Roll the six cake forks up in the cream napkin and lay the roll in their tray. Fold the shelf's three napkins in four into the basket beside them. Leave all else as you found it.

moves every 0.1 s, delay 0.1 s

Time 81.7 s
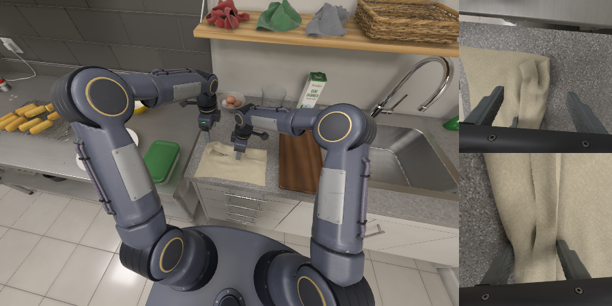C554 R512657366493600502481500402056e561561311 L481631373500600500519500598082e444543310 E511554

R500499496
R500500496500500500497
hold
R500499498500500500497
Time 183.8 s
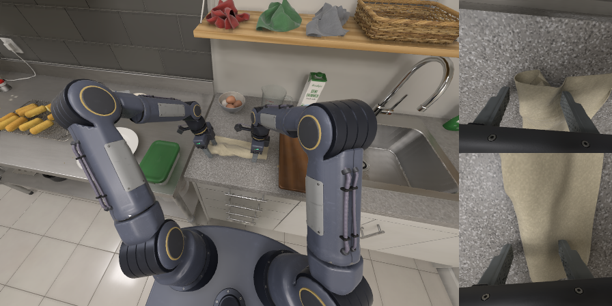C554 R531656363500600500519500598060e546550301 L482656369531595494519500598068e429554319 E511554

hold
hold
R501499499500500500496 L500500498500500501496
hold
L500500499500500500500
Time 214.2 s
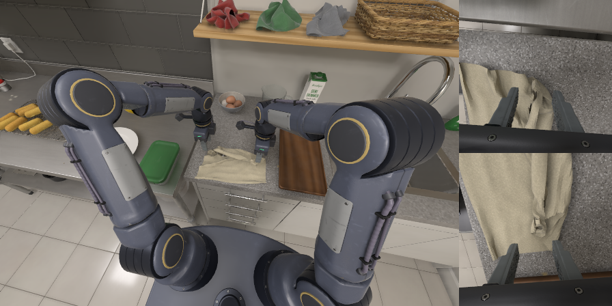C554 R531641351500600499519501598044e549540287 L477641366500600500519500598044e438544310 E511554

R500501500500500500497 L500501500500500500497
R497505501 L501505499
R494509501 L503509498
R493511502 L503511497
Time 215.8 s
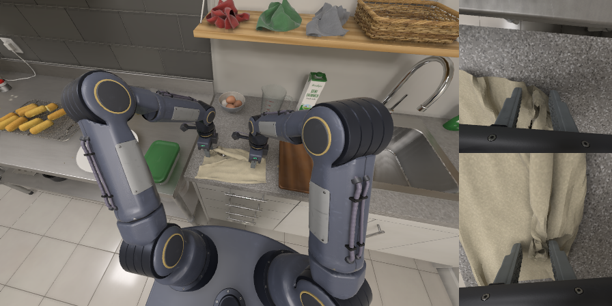C554 R528656352500600500519500598035e544546295 L478655366500600500519500598035e441548316 E511554

R501500499500500500497 L500499498500500500497
hold
R500499499500500500497
R500499499
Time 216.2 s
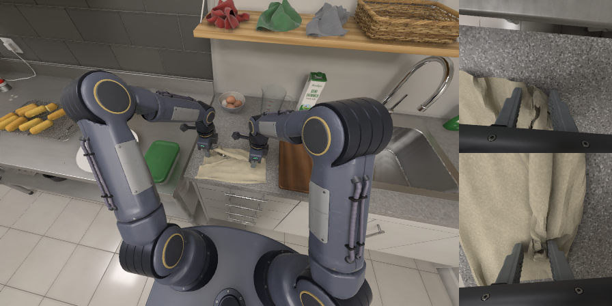C554 R528656352500600500519500598032e545546295 L478655366500600500519500598035e441548316 E511554

hold
L501500499501500500497
hold
L500499499500500500497
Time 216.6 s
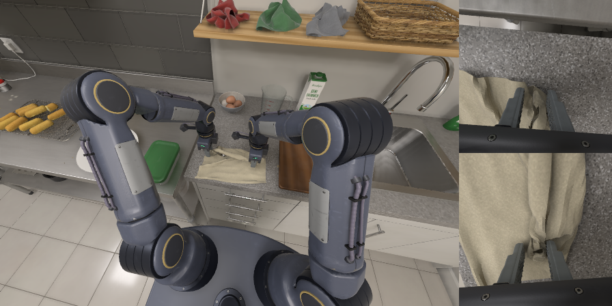C554 R528656352500600500519500598029e544546295 L478655366500600500519500598029e441548316 E511554

hold
hold
hold
R500499499500500500497 L501499499500500500497
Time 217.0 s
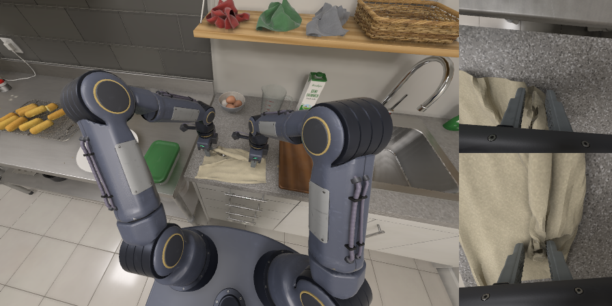C554 R528656352500600500519500598029e544546295 L478655366500600500519500598026e441548316 E511554

hold
L500499499500500500497
hold
hold
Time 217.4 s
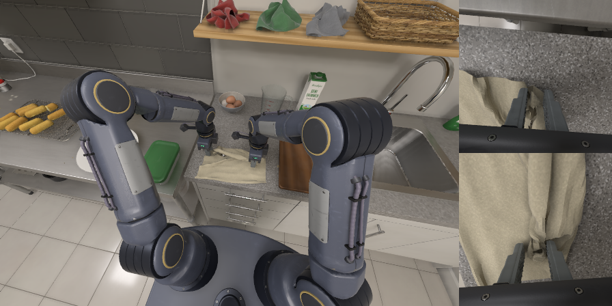C554 R528656352500600500519500598026e544546295 L478655366500600500519500598020e441548316 E511554

R501500499500500500497
hold
R501499499500500500497 L501500499
hold
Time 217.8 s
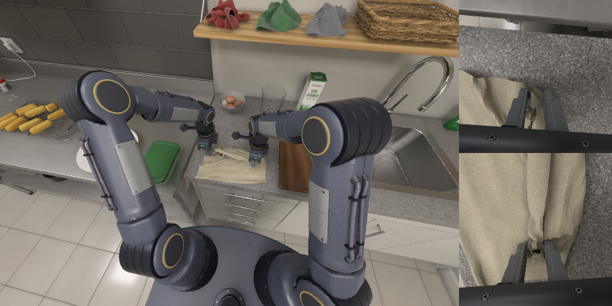C554 R528656352500600499519501598020e544546295 L478655366500600500519500598020e440548316 E511554

R500499499
R500499499501500500497 L500499499500500500497
hold
R501500498500500500497
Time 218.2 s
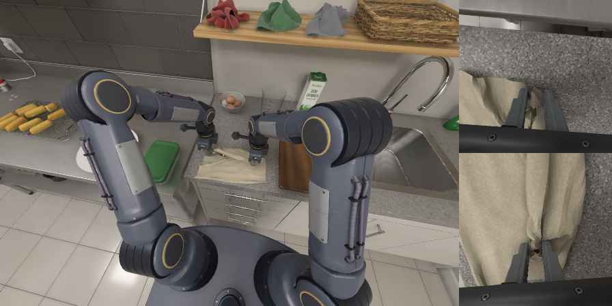C554 R528656352500600500519500598017e544546295 L478655366500600500519500598020e441548316 E511554

R501500499
L501499499500500500497
R500499499
L501499499501500500497
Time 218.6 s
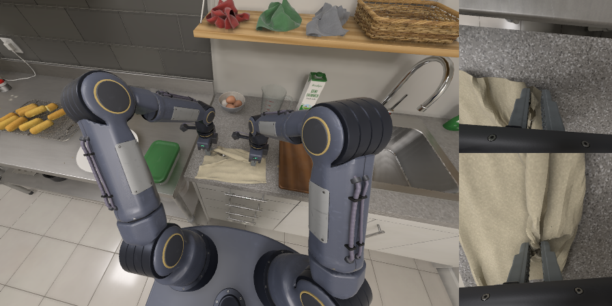C554 R528656352500600500519500598014e544546295 L478655366500600500519500598014e440548316 E511554

hold
hold
L500499499
R500499499500500500497 L500499499500500500497
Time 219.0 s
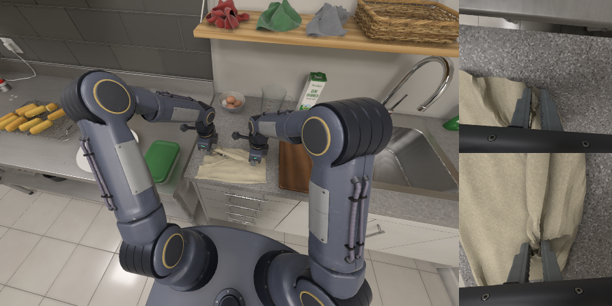C554 R528656352500600500519500598014e544546295 L478655366500600500519499598011e441548316 E511554

L500499499500500500507
L500499499500500500497
R501500499500500500497
hold
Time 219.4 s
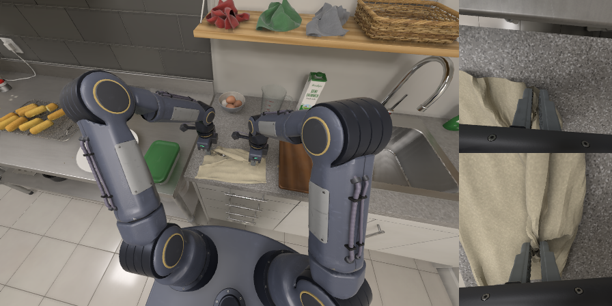C554 R528656352500600500519500598007e544546295 L478655366500600500519500598009e440548316 E511554

hold
R500499499500500500497
hold
hold
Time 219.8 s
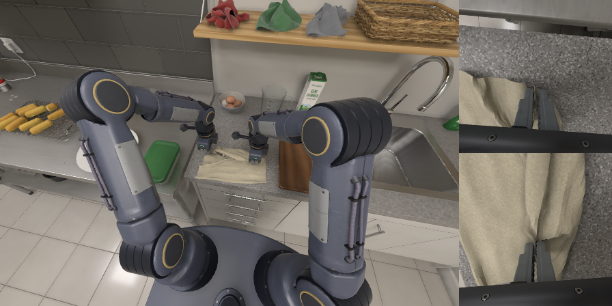C554 R528656352500600499519500598003e544546295 L478655366500600500519500598006e440548316 E511554

L501500499500500500507
hold
R501500499501500500507
hold
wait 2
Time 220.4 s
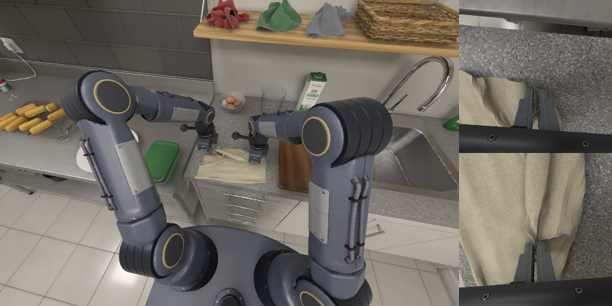C554 R528656352500600500519500598004e544545295 L478655366500600500519500598007e441548316 E511554

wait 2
R501492500 L500492499
R502484501 L500485500
R503480502 L500482501
R503481504 L501483503
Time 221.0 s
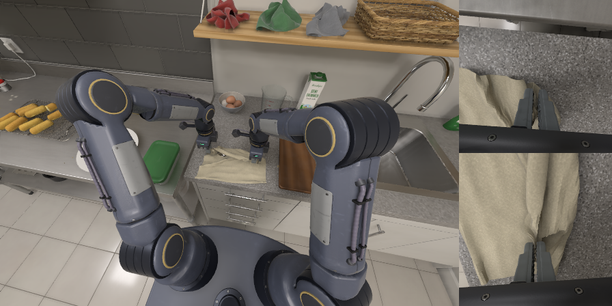C554 R528652353500600500519500598003e545544294 L478651366500600500519500598007e440547315 E511554

R503483506 L501484504
R504484507 L501486504
R505485509 L501487506
R505486511 L501487508
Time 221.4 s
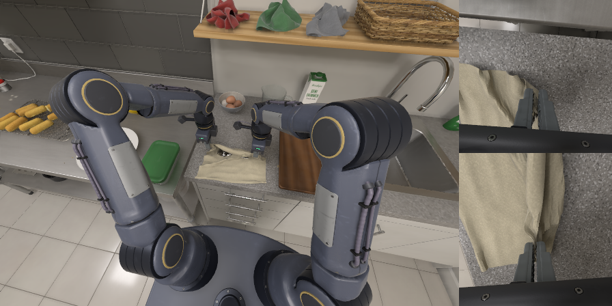C554 R530644356500600500519500598003e546543292 L478645368500600500519500598007e440545313 E511554

R505487514 L501488511
R505487516 L501489514
R506488518 L502491516
R507490519 L502492516
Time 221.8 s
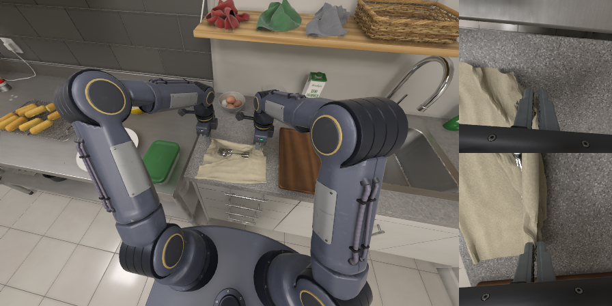C554 R532639363500600500519500598003e547544294 L478640374500600500519500598007e440546314 E511554

R505494512 L502495510
hold
hold
hold
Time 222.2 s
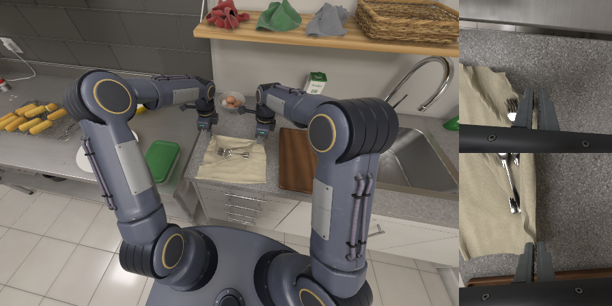C554 R533637367500600500519500598003e548546296 L479639378500600500519500598007e441548316 E511554

hold
R503501509 L501501507
R506503518 L503502516
R507505522 L503504519
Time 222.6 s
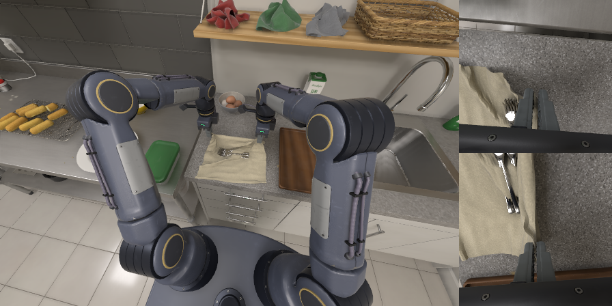C554 R534637370500600500519500598003e548547298 L479639380500600500519500598007e442548317 E511554

R506505521 L503505518
R505506517 L502506515
R505507515 L502507513
R505510514500500500500 L502509512
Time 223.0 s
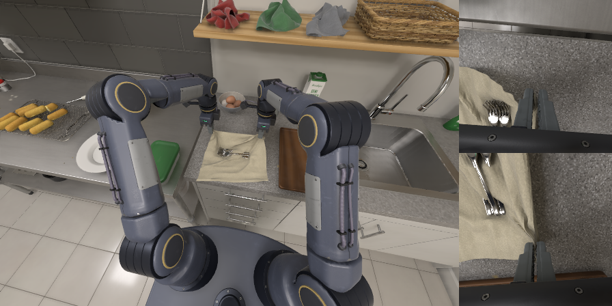C554 R536640378500600500519500598003e547553304 L480642387501600500519500598007e444553323 E511554

R505513513 L502511511
R504517512 L502514510
R504519511 L501517509
R504520510 L501517508
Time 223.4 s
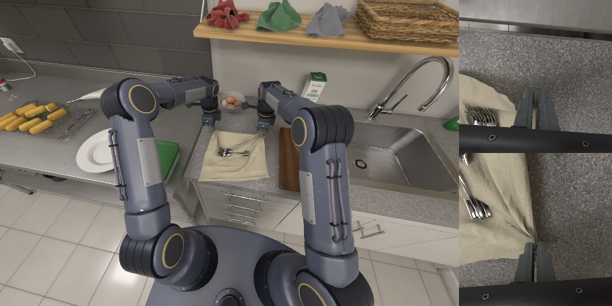C554 R538647384500600500519500598003e547560310 L481647392501600500519500598007e446558328 E511554

R504518508 L501515507
R503514505 L501511505
R502510503500500500510 L500508503500500501510
R502504501500500500506 L500504500500500501503
